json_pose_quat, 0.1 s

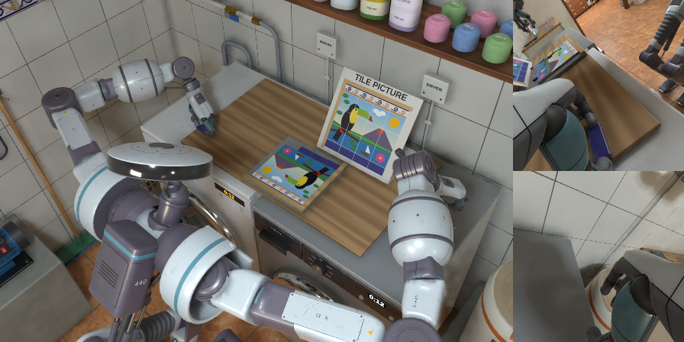R 701 -495 145, 0 0 -100, 77 -64 -1, 37, tips 22 19 142, 23 98 144, 9 55 93. L 602 416 17, -1 3 -100, 11 99 3, 33, tips 23 -16 141, 25 -86 135, 9 -54 88. Base. Camera -248 -791 1314, 46 51 -73, 68 -73 -8
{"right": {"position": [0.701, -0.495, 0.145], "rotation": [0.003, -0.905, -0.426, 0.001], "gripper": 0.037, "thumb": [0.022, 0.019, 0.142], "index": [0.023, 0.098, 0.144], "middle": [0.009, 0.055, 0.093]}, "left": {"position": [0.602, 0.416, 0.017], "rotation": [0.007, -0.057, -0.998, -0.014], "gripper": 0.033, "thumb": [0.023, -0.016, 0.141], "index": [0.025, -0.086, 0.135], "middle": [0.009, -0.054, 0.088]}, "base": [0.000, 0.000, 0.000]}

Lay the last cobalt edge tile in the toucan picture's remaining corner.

{"right": {"position": [0.700, -0.496, 0.145], "rotation": [0.003, -0.905, -0.426, 0.000], "thumb": [0.022, 0.018, 0.143], "index": [0.023, 0.097, 0.144], "middle": [0.009, 0.055, 0.092]}, "left": {"position": [0.602, 0.412, 0.037], "rotation": [0.006, -0.060, -0.998, 0.000], "gripper": 0.017, "thumb": [0.023, -0.031, 0.139], "index": [0.026, -0.078, 0.132], "middle": [0.009, -0.054, 0.084]}}
